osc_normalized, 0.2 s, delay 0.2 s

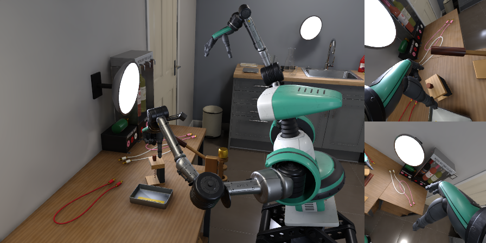R 470 -243 507, 0 0 -100, 100 0 0, 96, tips 15 -12 123, 21 106 124, 4 106 125, -13 107 122, -28 104 102. L 618 141 160, 0 0 -100, -61 80 0, 71, tips 15 12 123, 15 -104 124, 6 -44 81, -10 -40 74, -22 -38 76. Base. Camera 140 1144 720, 32 -87 -37, -94 -35 2

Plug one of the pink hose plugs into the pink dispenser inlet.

[0.000, 0.000, 0.000, 0.000, 0.000, 0.000, -1.00, 0.000, 0.000, 0.000, 0.000, 0.000, 0.000, 0.000, 0.000, 0.000, 0.000, 0.000, 0.000, 0.000, 0.000, 0.000, -0.024, 0.005, 0.001, -0.006, 0.004, 0.007, -0.35, 0.000, -0.027, 0.005, -0.002, 0.043, 0.007, 0.000, -0.003, -0.008, 0.000, 0.000, 0.000, 0.003, -0.006, -0.023, 0.000, 0.000, 0.000]
